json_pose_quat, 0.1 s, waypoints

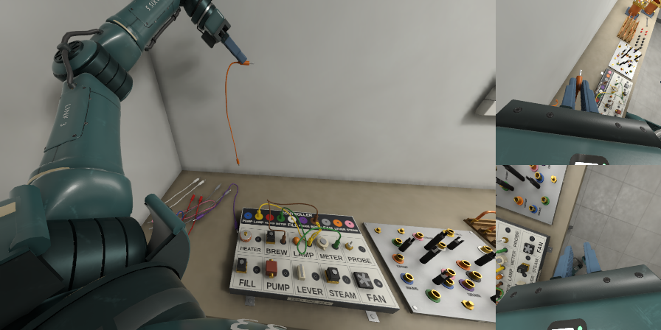R 350 -229 187, 24 -10 -97, -40 -92 -1, 22. L 538 455 520, 57 -42 -71, -59 -81 0, 11. Base. Head 40 34. Camera 97 57 535, 63 53 -56, 64 -76 0
{"right": {"position": [0.350, -0.229, 0.187], "rotation": [0.024, 0.971, -0.202, 0.129], "gripper": 0.022}, "left": {"position": [0.538, 0.455, 0.520], "rotation": [0.119, 0.879, -0.284, 0.363], "gripper": 0.011}, "base": [0.000, 0.000, 0.000], "head": [0.700, 0.600]}

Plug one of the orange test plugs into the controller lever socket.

{"right": {"position": [0.351, -0.229, 0.186]}, "left": {"position": [0.537, 0.455, 0.520], "rotation": [0.117, 0.879, -0.290, 0.361], "gripper": 0.001}, "head": [0.697, 0.600]}
